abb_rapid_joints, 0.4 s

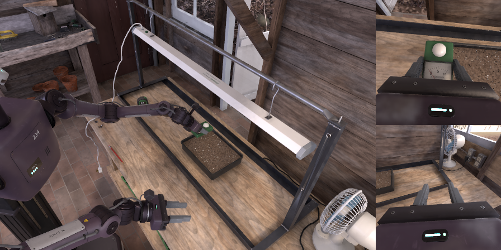R joints 105 38 -124 104 -3 -37 -75, 676 -55 256, 88 34 -33, 40 -91 13, 45. L joints 30 41 -10 74 -31 -66 -102, 656 523 114, 47 47 -74, 71 -71 0, 68. Torso joints 790. Camera 776 -522 1085, -14 73 -67, 98 17 -1
T_ROB_R: MoveAbsJ [105.3,38.3,-123.6,103.8,-3.0,-37.1,-74.8], vmax, fine, tool0;
T_ROB_R: g_MoveTo 44.7;
T_ROB_L: MoveAbsJ [30.3,41.0,-10.1,73.8,-31.3,-66.4,-102.3], vmax, fine, tool0;
T_ROB_L: g_MoveTo 67.6;
Set_torso [789.6];

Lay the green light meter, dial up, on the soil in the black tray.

T_ROB_R: MoveAbsJ [105.4,38.3,-123.6,103.9,-3.0,-37.1,-74.8], vmax, fine, tool0;
T_ROB_L: MoveAbsJ [38.9,35.7,-23.4,67.3,-23.2,-67.2,-102.0], vmax, fine, tool0;
T_ROB_L: g_MoveTo 57.8;
